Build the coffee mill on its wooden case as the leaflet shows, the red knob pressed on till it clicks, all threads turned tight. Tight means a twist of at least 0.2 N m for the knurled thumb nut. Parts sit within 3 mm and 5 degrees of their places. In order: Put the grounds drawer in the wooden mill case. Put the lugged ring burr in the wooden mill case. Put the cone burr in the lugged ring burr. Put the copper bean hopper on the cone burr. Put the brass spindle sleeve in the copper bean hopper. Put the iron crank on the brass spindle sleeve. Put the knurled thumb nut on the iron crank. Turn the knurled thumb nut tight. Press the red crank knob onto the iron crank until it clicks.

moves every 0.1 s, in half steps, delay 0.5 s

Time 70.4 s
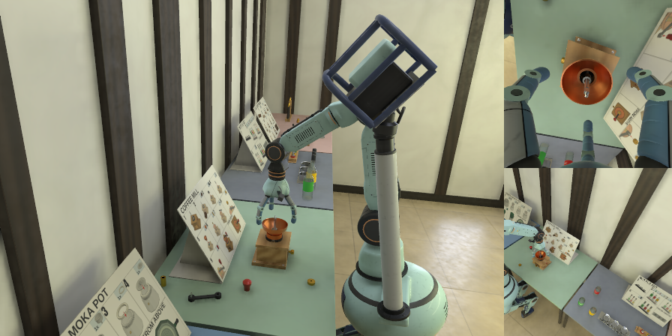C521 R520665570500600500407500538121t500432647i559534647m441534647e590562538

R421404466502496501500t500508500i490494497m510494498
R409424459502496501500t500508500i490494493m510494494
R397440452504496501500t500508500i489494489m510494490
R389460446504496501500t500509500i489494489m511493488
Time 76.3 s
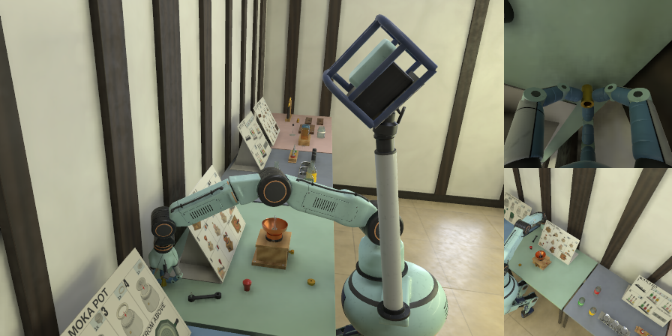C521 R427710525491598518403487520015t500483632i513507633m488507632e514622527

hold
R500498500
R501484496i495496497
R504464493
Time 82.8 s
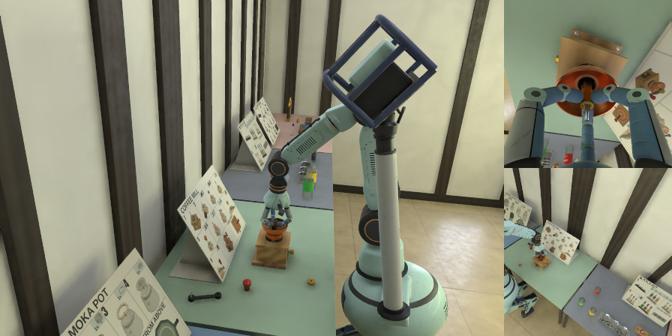C521 R521680570497599512407493537013t500484631i511506632m487507633e585562540

Rt500493500i507504500m494504499
Rt500496501
Ri504503501m498502500
R500498498t500496501i506503501m497502500
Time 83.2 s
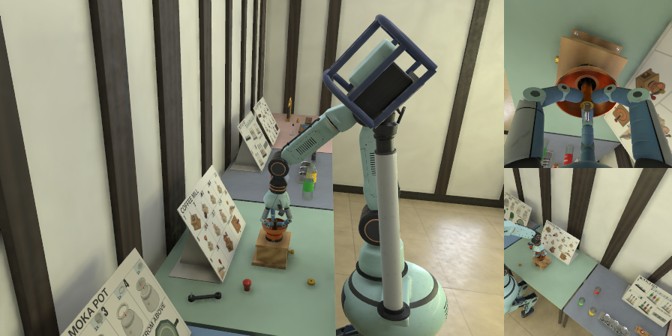C521 R521680570498599512407493537017t500483632i513508632m485508633e585562540

R500482498t500495501i506503501
R500462500t500495501i503502500
R500438500500498500500t500499500
R494426493500496500500t500501500i499500500
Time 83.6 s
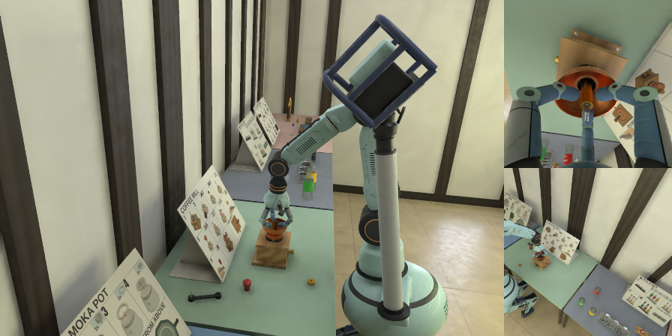C521 R520680570497599512407493537028t500478632i518511632m480511632e585562540

R476444471500494498500
R456472447498490499500
R438506427497482497500
R428530413495478497500
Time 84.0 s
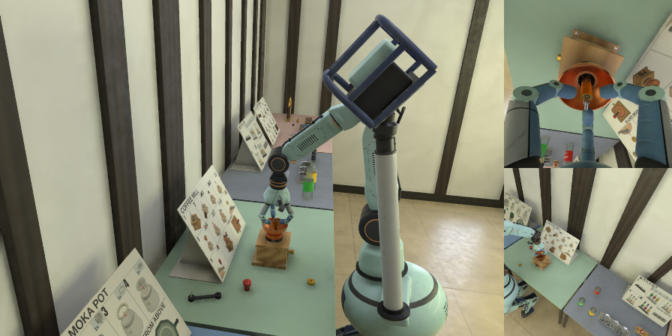C521 R520672570497599512407493536037t500473633i523514632m478513632e590562538

R425546408495474497500
R427554407493472498500
R427560409493472498500
R428562411493472498500
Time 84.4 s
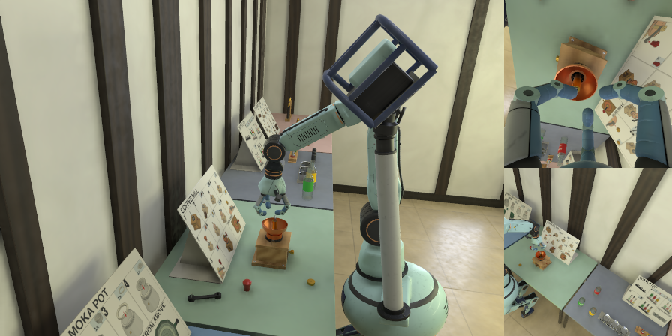C521 R512665559498599511404495529036t500474633i523513633m478513632e589562540

R428564413491470498500
R429566415492472500500
R435568422494476500500
R442568428494480501500
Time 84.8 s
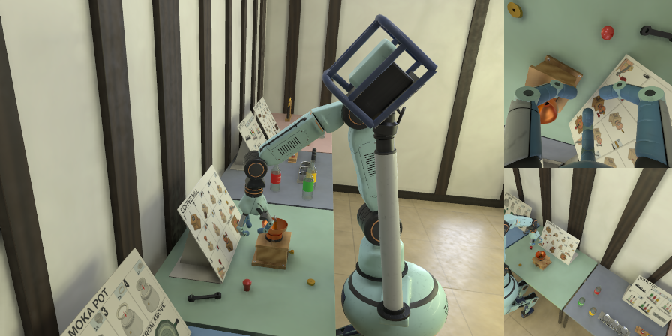C521 R498674542499600508401498512036t500474633i523513633m478513632e575565540

R455562443494486501500
R467554461496490501500
R482542480498494500500
R494528493
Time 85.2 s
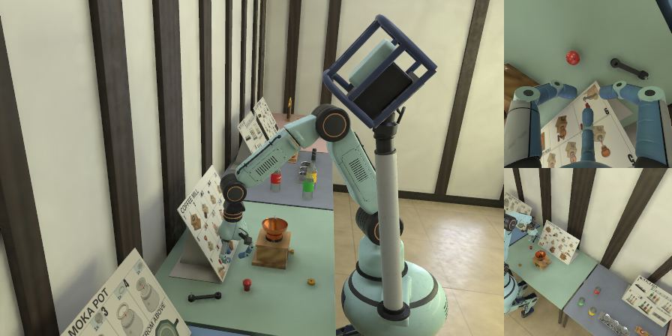C521 R481689521500600503401501489036t500474633i523513633m478513632e550576534

R500514500
R500506502
hold
hold
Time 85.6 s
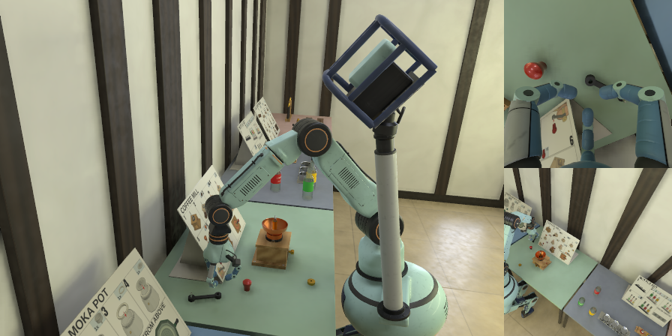C521 R474700512500600501402500481036t500474633i523513633m478513632e541584530

hold
R500514500500498500500
R500530500
R500544500500498500500
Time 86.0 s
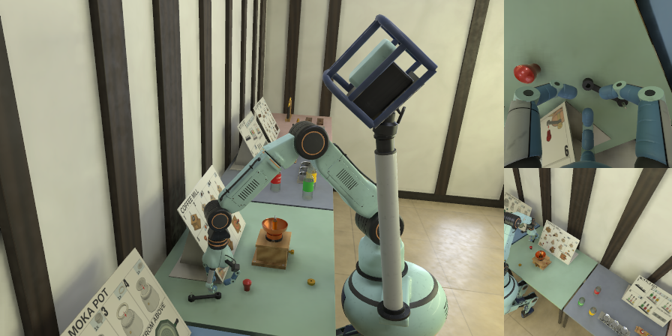C521 R474703511500600500402500481036t500474633i523513633m478513632e539586529

R500546500
R500538500
R500524500
R500512500
hold
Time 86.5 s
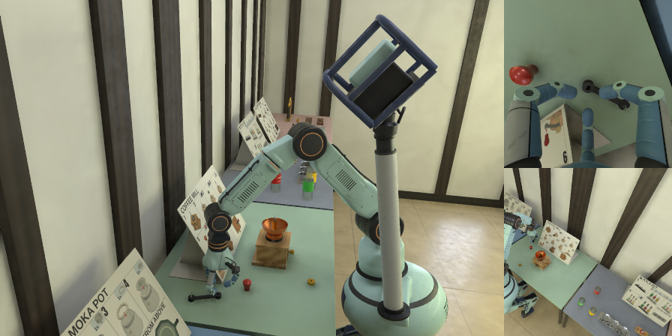C521 R474707511500600500402500480036t500474633i523513633m478513632e536588529

hold
hold
R500500500
R500502500
